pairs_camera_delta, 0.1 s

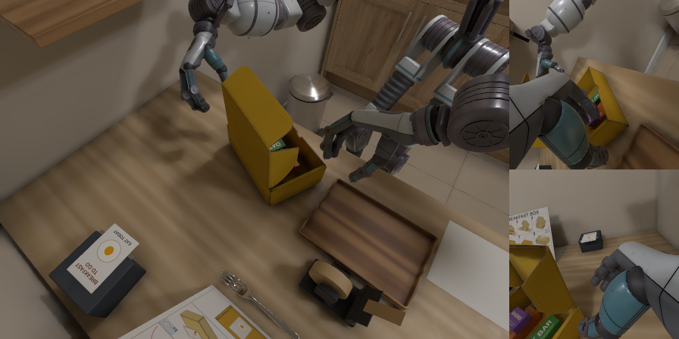R -102 -191 697, 44 86 26, -74 52 -43, 62, tips 22 18 154, 30 100 155, 6 100 155. L 196 -16 572, -37 67 64, 52 72 -46, 51, tips 22 -21 153, 30 -92 155, 6 -93 155. Base. Camera 1381, 0 -55 -84

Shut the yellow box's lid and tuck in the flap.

R: position x=-5 y=+2 z=+7 rotation rx=+1.8 ry=-3.9 rz=-1.1 grip=+1 thumb thumb_x=+0 thumb_y=+0 thumb_z=+0 index index_x=+1 index_y=+1 index_z=+0 middle middle_x=+0 middle_y=-1 middle_z=+0 | L: position x=-15 y=+5 z=-42 rotation rx=+7.5 ry=-4.3 rz=-10.9 grip=-1 thumb thumb_x=+0 thumb_y=-1 thumb_z=+0 index index_x=+0 index_y=+0 index_z=+0 middle middle_x=+0 middle_y=-1 middle_z=+0 | base forward=+0 left=+0 turn_left=+0.0
